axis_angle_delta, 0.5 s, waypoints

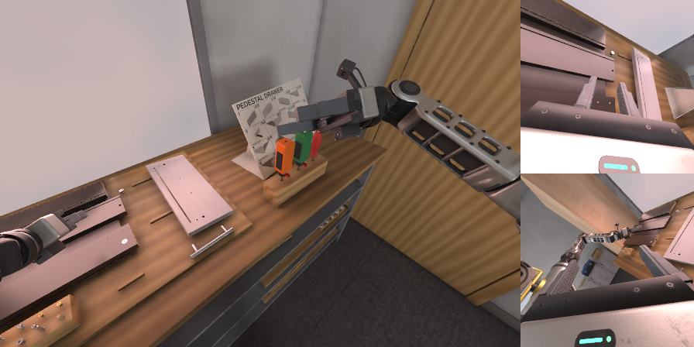R 429 -93 380, -15 98 -8, 77 7 -64, 110. L 451 415 137, 83 11 -55, 37 -85 37, 38. Base. Camera 124 -8 540, 75 -8 -66, -10 -99 0

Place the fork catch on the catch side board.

right gripper: 11.0
left position: -0.1 3.5 2.4; rotation: -0.12 -0.88 0.47 21.3
base: 0.0 0.0 0.0
